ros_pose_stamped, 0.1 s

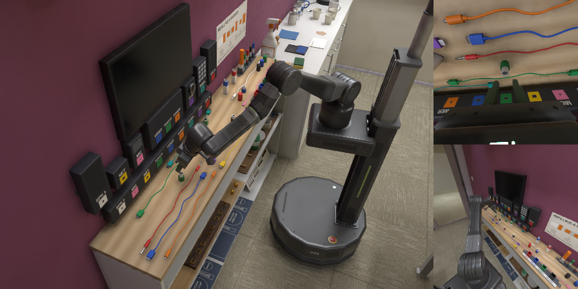R 655 506 82, 42 -7 -91, 16 99 0, 30. Base. Camera 250 1438 1113, 19 -71 -67, -96 -26 0
pose: {position: {x: 0.6553, y: 0.5063, z: 0.0825}, orientation: {x: 0.079, y: 0.973, z: -0.018, w: 0.216}}
gripper: {position: 0.0297}
base: {forward: 0.0000, left: 0.0000, turn_left: 0.000}

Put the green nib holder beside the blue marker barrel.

pose: {position: {x: 0.6565, y: 0.5063, z: 0.0778}, orientation: {x: 0.081, y: 0.973, z: -0.019, w: 0.216}}
base: {forward: 0.0002, left: -0.0002, turn_left: 0.000}
